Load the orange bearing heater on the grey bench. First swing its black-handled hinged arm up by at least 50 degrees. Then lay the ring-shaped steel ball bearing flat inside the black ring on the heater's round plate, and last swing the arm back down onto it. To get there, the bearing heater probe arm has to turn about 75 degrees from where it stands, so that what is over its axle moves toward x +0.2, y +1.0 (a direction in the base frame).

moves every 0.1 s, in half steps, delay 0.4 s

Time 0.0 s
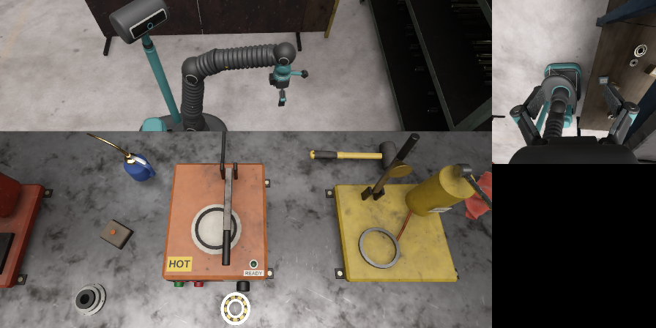C565 R531748448500600500516500401096e442726464

hold
R500496500
R500482500e500484500
R500466500e500466500
R500454500e500456500
R500450500e504458500
R500450500e504460500
R500458500e502460499
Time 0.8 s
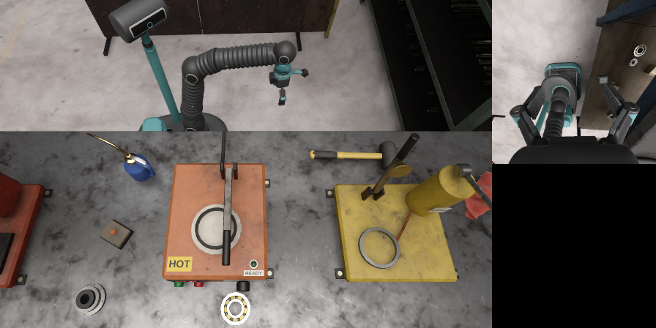C565 R531746448500600500516500401096e443725464

R500460500e500458500
R500460500e500458500
R500460500e498458501
R500466500e496458500
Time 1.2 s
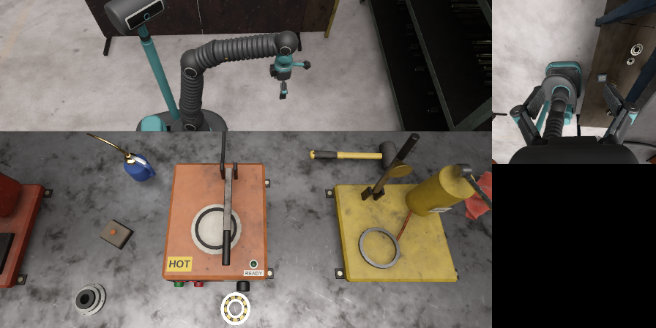C565 R531735448500600500516500401096e443716464

R500476500e494462501
R500490500
hold
hold
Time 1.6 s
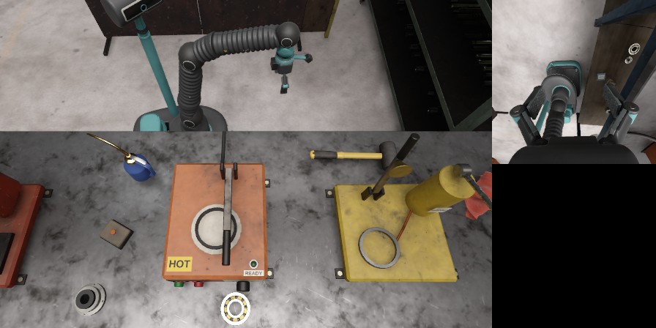C565 R531727448500600500516500401096e443708464

hold
hold
R504498491501502497500
R510498476
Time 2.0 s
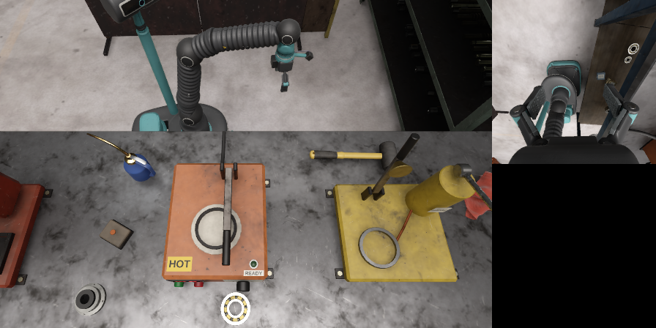C565 R531725449500600500516500401096e442703464

R517496453502504492500
R527494434503506489500
R531490413503508485500
R537494399502510483489
R538494392501510481500
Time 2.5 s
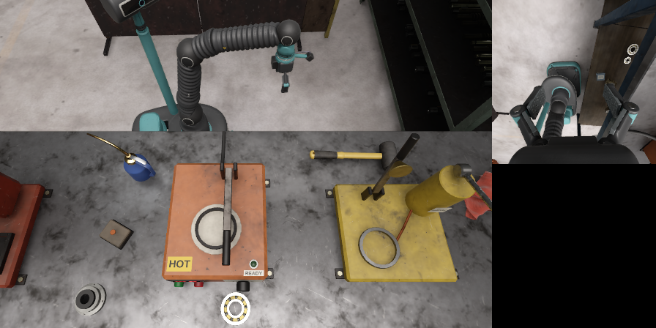C565 R532724445502600501514500401096e444703462

R539494391501510481475
R540496392501510481500
R540498392500508479468
R543502393498508480500
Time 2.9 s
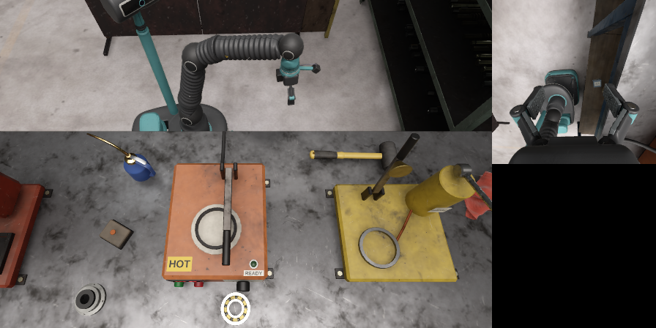C565 R538723429511599502509501400096e449704458

R543502393498508480500
R544508395498508480500
R541514397496508481500
R538526412496506484500
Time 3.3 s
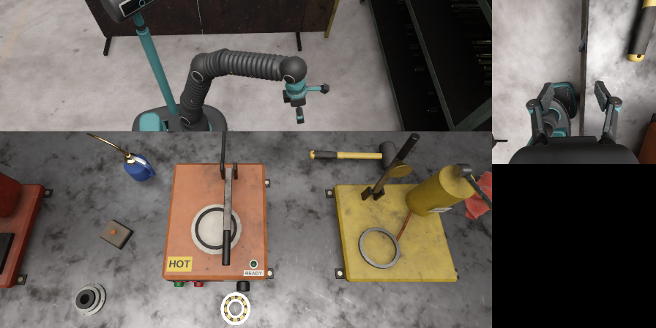C565 R548722403527596502502502400062e459710445

R532534431498504488500
R522530462498504492500
R513526483
R506512499
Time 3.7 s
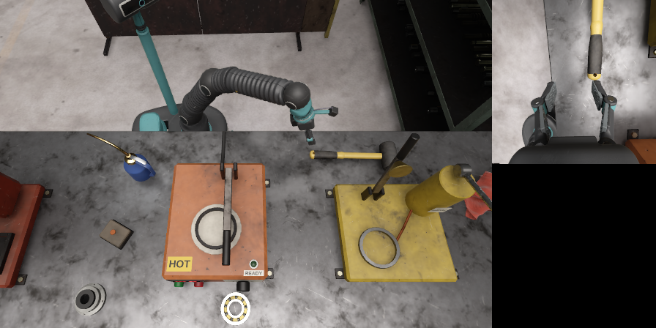C565 R556724383538593500497501400061e466715435

hold
hold
hold
R504508500
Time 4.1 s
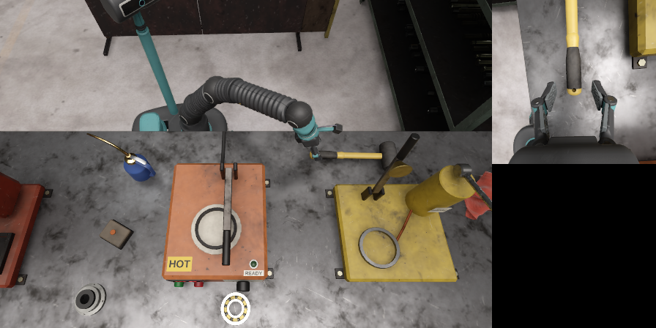C565 R561731373543590498495500400062e468718431

R509516500500500500495
R516528500
R520536498
R520536498
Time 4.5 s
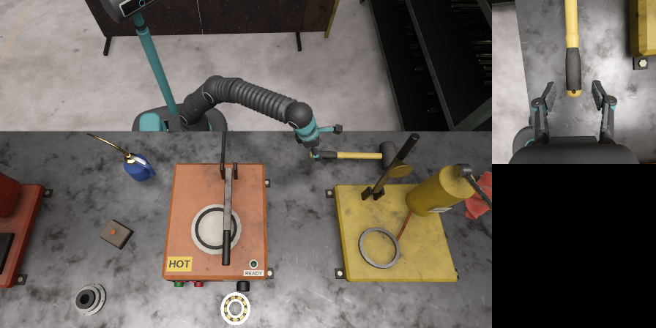C565 R561731373543590498495500400062e468717431

R515528498
R510520501
R507516501
R504508500
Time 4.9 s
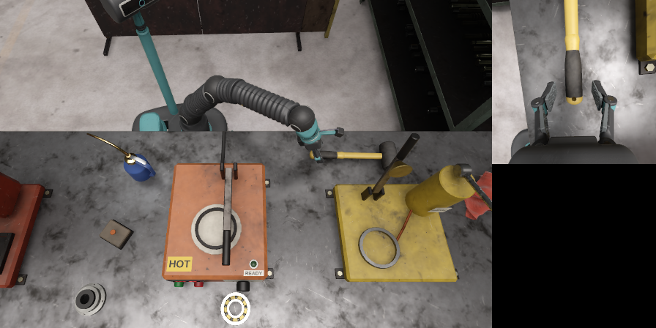C565 R564737373543590498495500400059e469718431

hold
R502508499500500500497
R502508499500500500496
R502506499500500500490
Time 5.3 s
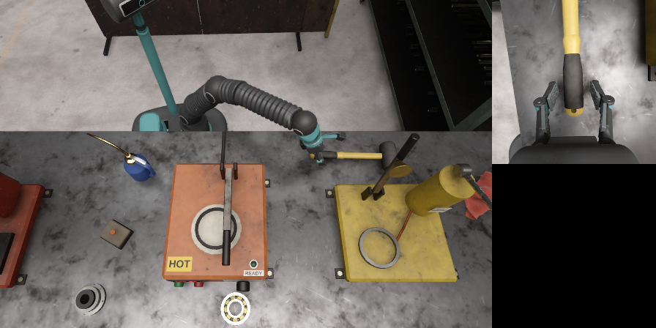C565 R567741373544590497495500400057e469718432

hold
R502508499500500500460
R503510501500500500460
R503512498501500502460
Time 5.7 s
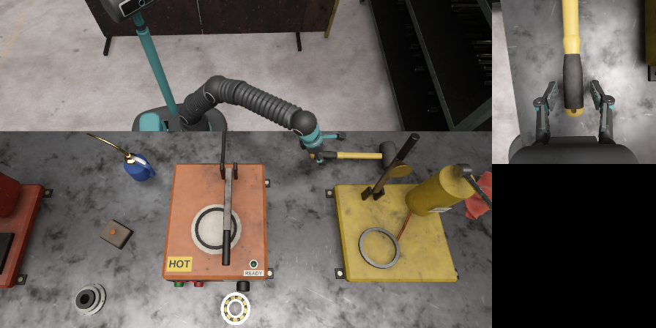C565 R567741373544590498495500400057e469718432

R503512498
hold
hold
R502498499498500505500
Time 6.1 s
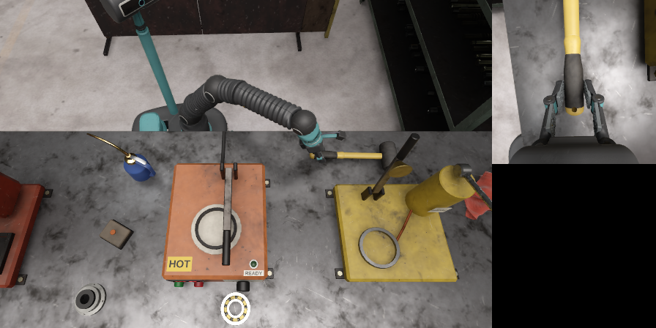C565 R566740373544590498495500400033e469718432

R503482501496498509500
R504464503486498512500
R505456504474498515500
R507454505467496514500
R510456506466494512500
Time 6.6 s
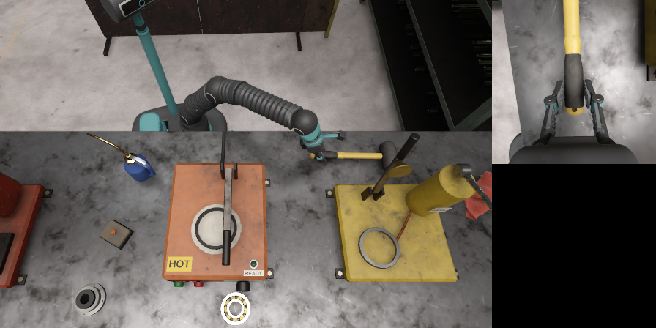C565 R567740373542591497495499400033e470718431

R511458508465492511500
R511460508463492512500
R511462508463490512500
R513464507465490511500
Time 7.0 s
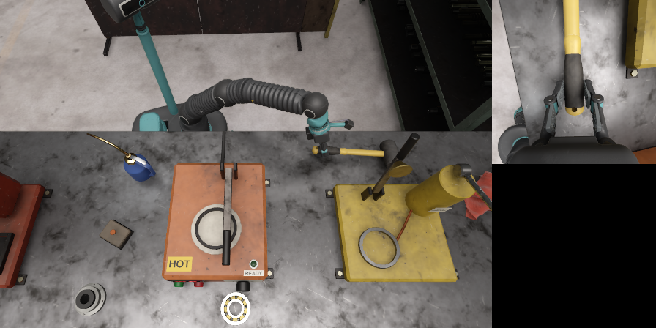C565 R568731374532593481498481402033e477723431

R512464509465488511500
R514466508465488511500
R513468511465488511500
R515470510465486511500
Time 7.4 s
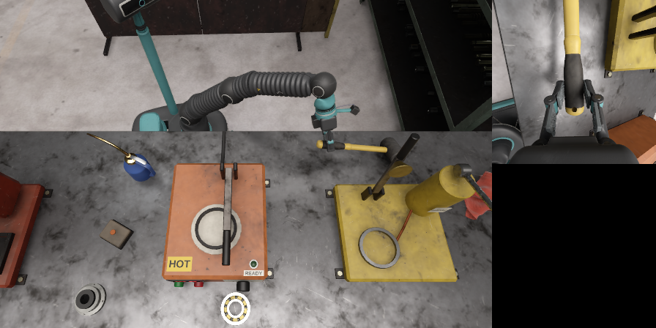C565 R570723375525588458506456410033e483725436

R515470510465486511500
R515470510466484510500
R516470512466484510500
R514470513467484511500
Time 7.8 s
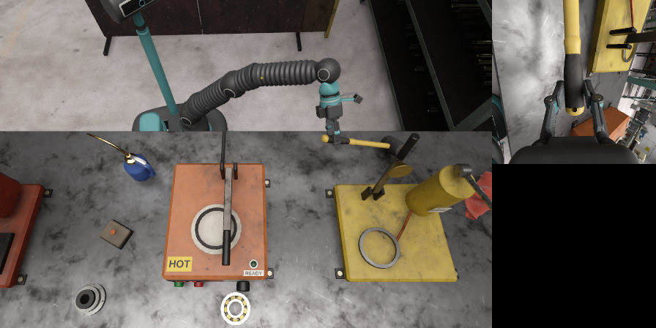C565 R573716377522576439517435426033e484723442

R516472512467484511500
R518472511467482511500
R520470512468482513500
R520470512470482512500
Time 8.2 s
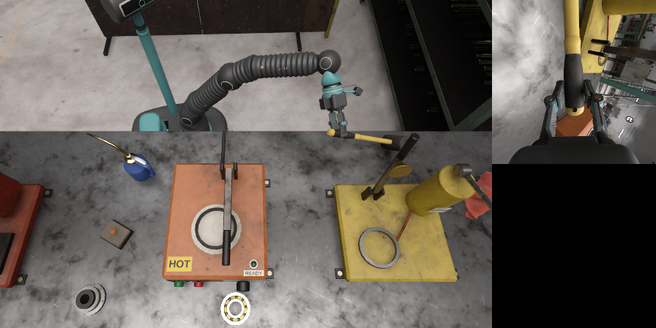C565 R576710380523560424530421447033e481719449

R523470512470480512500
R525466511471480514500
R529464511473482517500
R532462512476482518500
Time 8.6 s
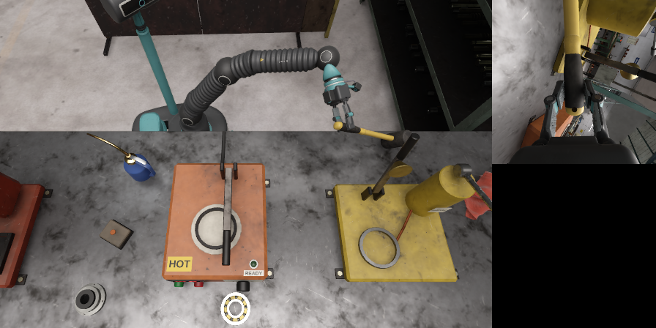C565 R580704382528543414543415471033e478717453

R527466508483486514500
R517468502488490511500
R501460490492492507500
R483448482495494503500
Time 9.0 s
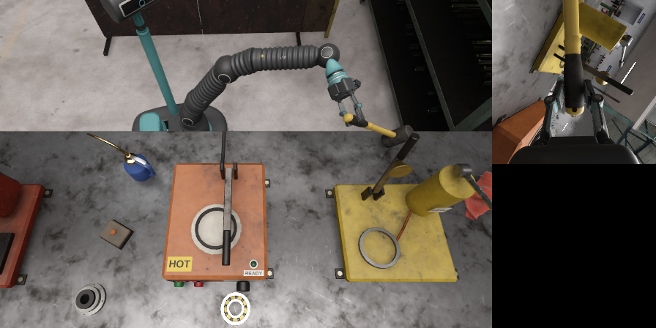C565 R586697384535529411556417495033e477716455

R462440478498498501500
R450440480497502499500
R448448481497506499500
R454458487
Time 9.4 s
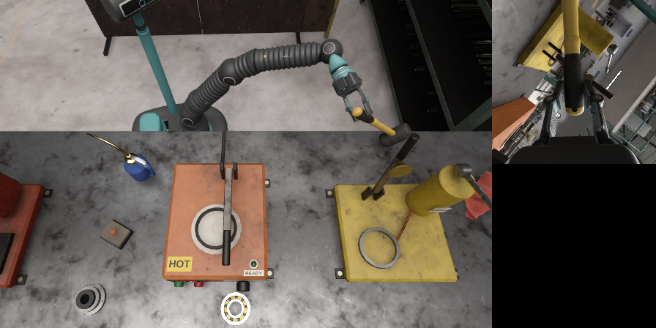C565 R588690384539526412565424506033e482719454

R465468490501502497500
R468472493498502497500
R478482494498504497500
R485484497
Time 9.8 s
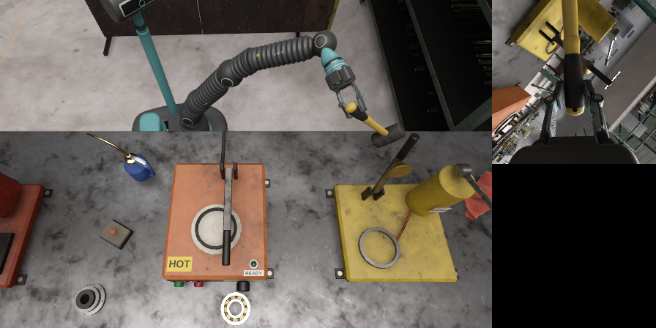C565 R578679380537527411569427506033e480719452

R493492499
hold
R500496500501500493500
hold
